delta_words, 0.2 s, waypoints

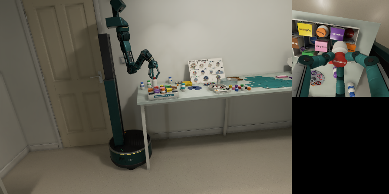R 48 341 1612, 1 100 1, -94 0 35, 27, tips 0 -23 152, 18 10 152, -20 11 152. Base. Camera 1396, -3 31 95, 100 9 0

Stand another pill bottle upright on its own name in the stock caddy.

R left 39 down 24 near 37 cw 8 close 14t500511495i484491492m516491491 B500500500
